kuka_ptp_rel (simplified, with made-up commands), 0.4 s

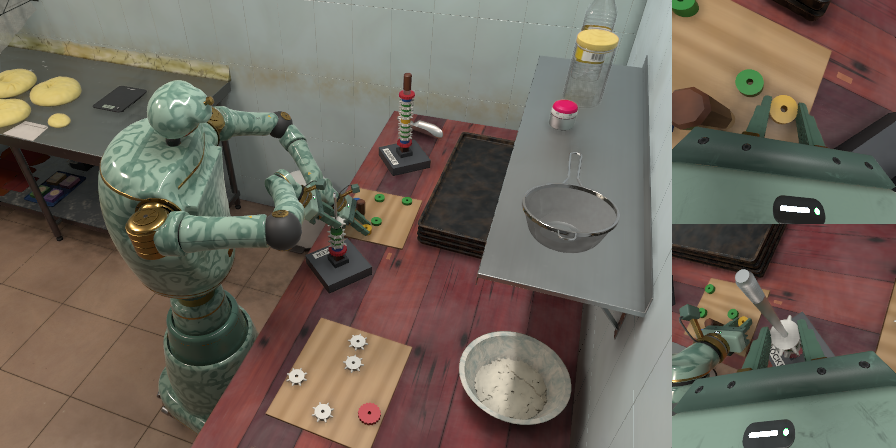R joints 100 4 -106 111 73 -99 -44, 466 68 1012, 70 15 -70, 20 -98 0, 37. L joints 61 49 -91 102 28 -60 -83, 547 239 828, 70 -4 -72, -6 -100 0, 34. Torso joints 346. Base. Camera 614 -1205 2120, -9 75 -66, 100 8 -4

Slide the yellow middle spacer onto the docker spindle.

R: PTP_REL {A1 -2.04, A2 -0.52, A3 -1.60, A4 -1.17, A5 -2.79, A6 0.94, A7 0.30}
R: GRIP(33.4)
L: PTP_REL {A1 0.06, A2 -0.07, A3 -0.02, A4 -0.22, A5 0.06, A6 0.18, A7 -0.13}
L: GRIP(30.7)
